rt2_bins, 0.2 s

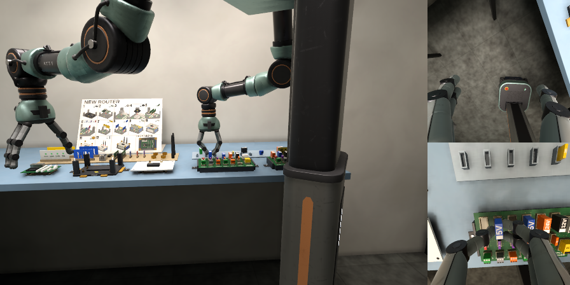R 354 -323 60, -2 0 -100, -84 -54 2, 9, tips 0 -13 145, 12 13 147, -12 13 147. L 545 238 155, 0 0 -100, 0 -100 0, 126, tips 0 75 145, 12 -74 147, -12 -74 147. Base. Camera -186 606 334, 48 -85 -21, -87 -49 -1

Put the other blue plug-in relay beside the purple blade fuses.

0 129 128 126 127 131 127 255 128 128 128 128 128 128 128 128 128 128 128 128 128 128 128 0 128 128 128 128 128 128 128 128 128 128 128 128
